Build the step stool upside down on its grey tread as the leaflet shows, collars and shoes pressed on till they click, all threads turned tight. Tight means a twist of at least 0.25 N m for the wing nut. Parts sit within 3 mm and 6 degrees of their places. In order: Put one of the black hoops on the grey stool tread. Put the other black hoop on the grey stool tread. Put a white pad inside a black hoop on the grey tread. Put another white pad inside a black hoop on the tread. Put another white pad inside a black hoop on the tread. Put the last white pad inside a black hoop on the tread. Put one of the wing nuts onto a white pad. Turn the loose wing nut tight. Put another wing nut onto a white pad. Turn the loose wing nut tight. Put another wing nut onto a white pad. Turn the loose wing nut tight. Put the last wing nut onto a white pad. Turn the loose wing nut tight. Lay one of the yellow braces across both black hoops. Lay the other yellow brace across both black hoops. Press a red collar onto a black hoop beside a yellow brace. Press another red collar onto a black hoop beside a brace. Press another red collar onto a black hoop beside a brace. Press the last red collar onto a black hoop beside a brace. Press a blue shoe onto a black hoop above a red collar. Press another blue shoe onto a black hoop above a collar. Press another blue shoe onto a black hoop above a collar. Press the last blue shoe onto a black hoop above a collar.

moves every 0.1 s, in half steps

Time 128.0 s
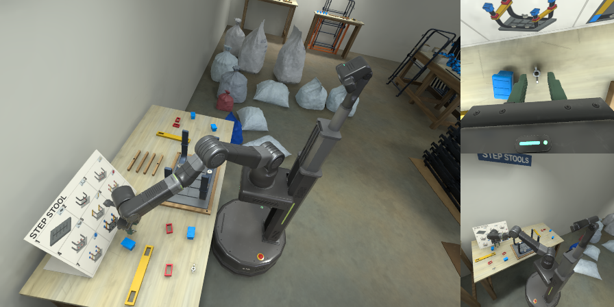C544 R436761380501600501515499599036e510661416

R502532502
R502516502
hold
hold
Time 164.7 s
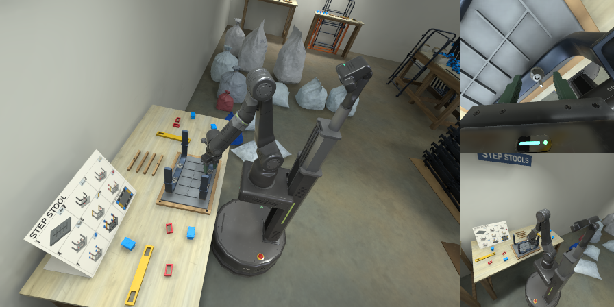C544 R513750474500600500572500570056e550608465

R500418500500498502500
R500394500500496500500
R502382500500494500500
R500378500500494500500
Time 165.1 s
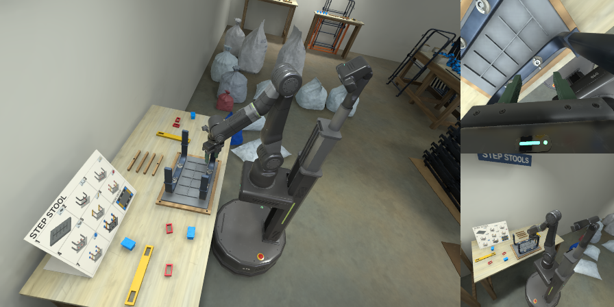C544 R513727474500600500569500572056e574602471

R498378502500494500500
R495380507500492498500
R486384517500490498500
R471392531500490500500
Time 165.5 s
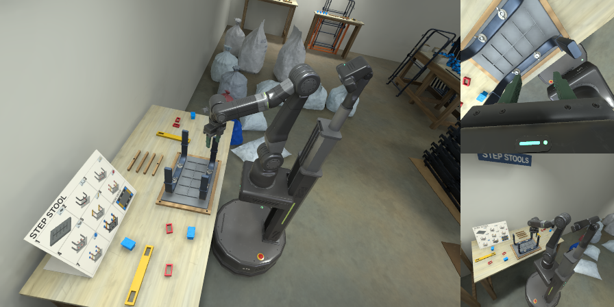C544 R511701476500600500565500576056e593601475

R453418553500488500500
R434448571500484498500
R422486584500482498500
R420514588502480500500
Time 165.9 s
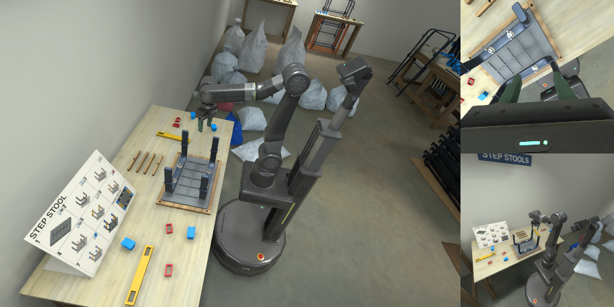C544 R499692489500600499557500582056e584601474

R420526590502480500500
R422530588500480500500
R422534588500478502500
R422538588502478502500
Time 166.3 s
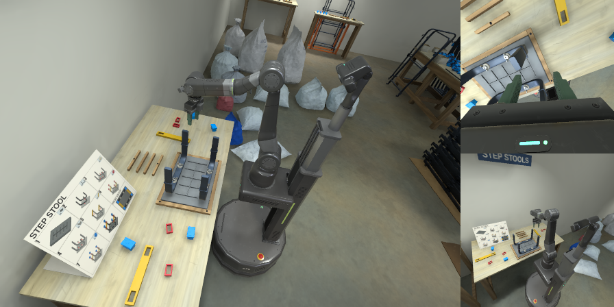C544 R480699511500600499541501591056e562604479

R424542586502480502500
R426548583502482502500
R427554581500482502500
R429560579500482500500
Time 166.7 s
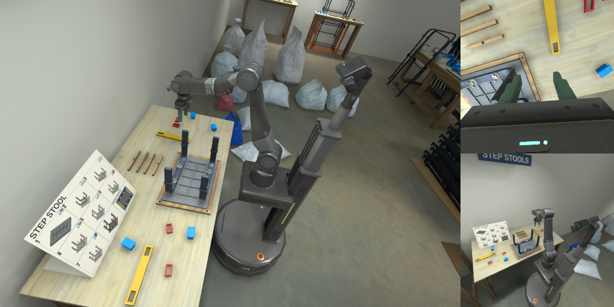C544 R466708527500600499530501595056e541613488

R435570575502484500500
R440578568502486502500
R447588557500488502500
R456596548500492502500
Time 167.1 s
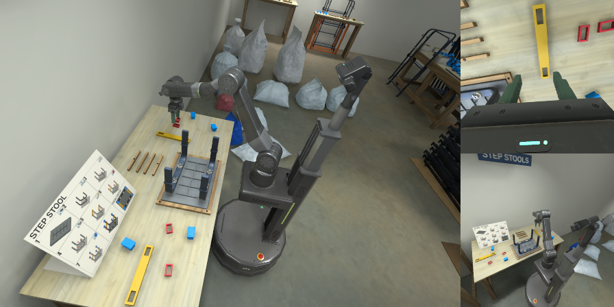C544 R451727543501600499518501598056e523626498

R469596533502494502500
R482586520502494502500
R493564509
R498542502
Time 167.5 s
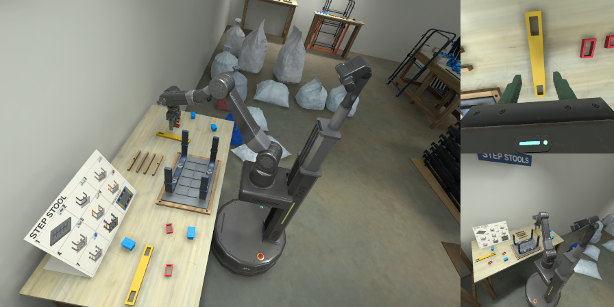C544 R447743548500600500515500599056e514636504

R500518498
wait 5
R502498498
hold
hold
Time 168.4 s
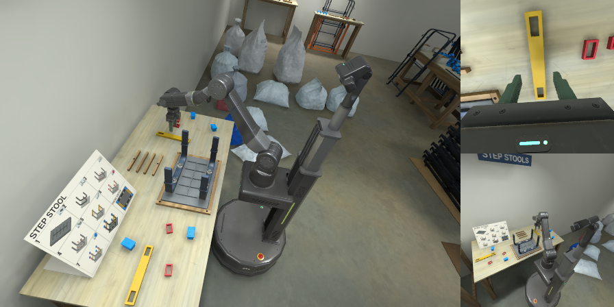C544 R447745548500600500515500599056e513637504

R504516498
R504534498
R504554500
R502564500
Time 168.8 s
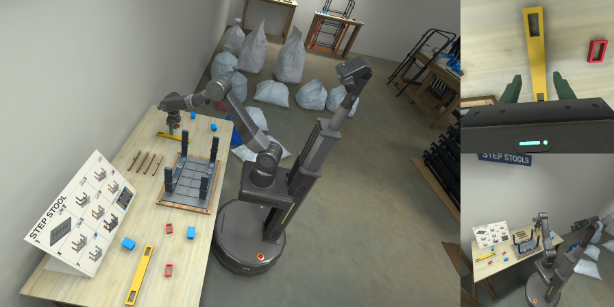C544 R448754548500600500515500599056e511640505

R504562500
R504548500
R502536500
R502526498
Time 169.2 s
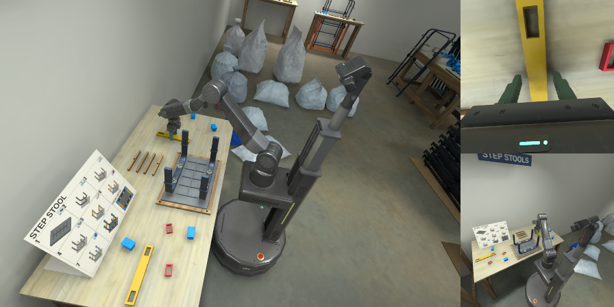C544 R448765548500600500515500599056e507646507

R502512498500498500500
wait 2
R502498498500500500460
R500498498500500500460
R500498498500500500460
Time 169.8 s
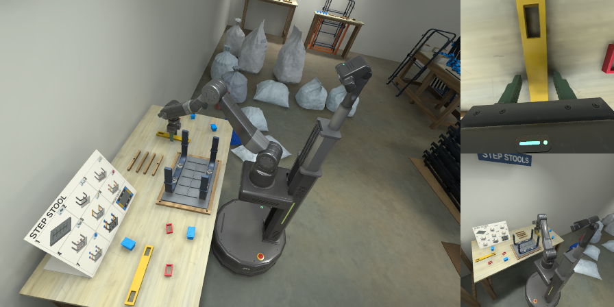C544 R448765548500600500515500599056e506647507

hold
R502498500500500500460
R502498500500500500466
R502494500
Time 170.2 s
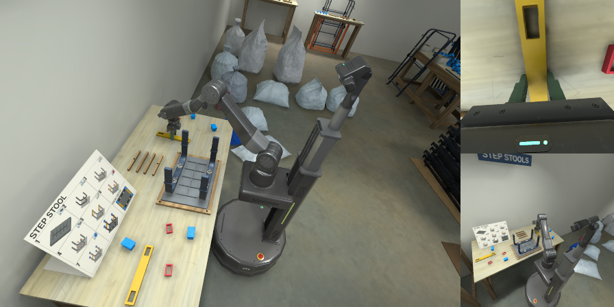C544 R448765548500600500515500599033e506647507

R502476498
R506450495
R523424488
R542406478
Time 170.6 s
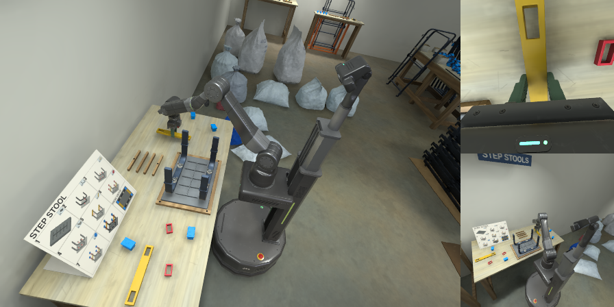C544 R450756547500600500515500599033e510641505

R557400468
R565404466500498500500
R569408463
R571410463500498498500
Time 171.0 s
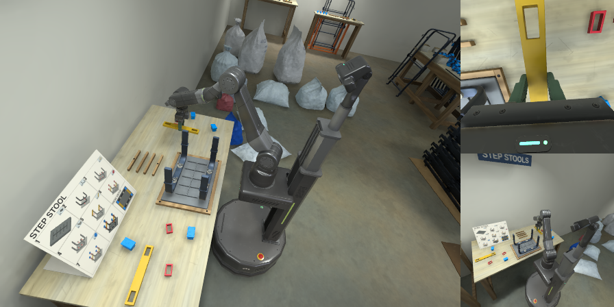C544 R463735540500600500514500599033e526623498

R571412461500498498500
R573412461500498500500
R573412461500498500500
R573412461500496498500
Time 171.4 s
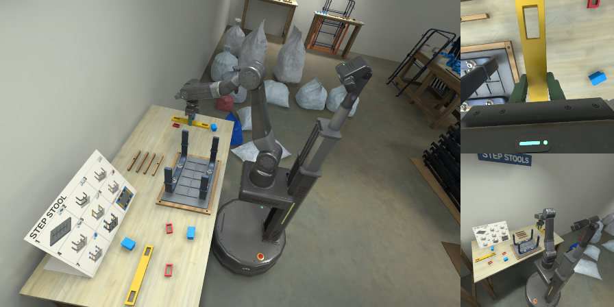C544 R478717532500600500512500599033e546610489

R573414461
R571416463
R565424468500498500500
R554436473
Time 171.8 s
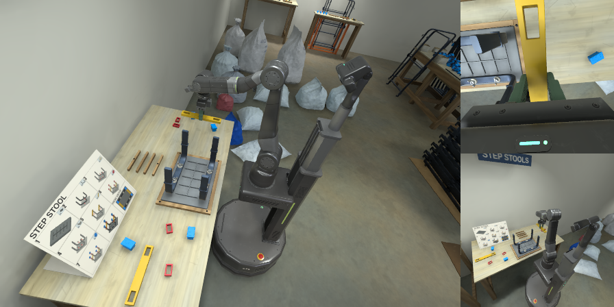C544 R493699524500600501510499599033e567603481

R538454478
R525470486
R513484493
hold
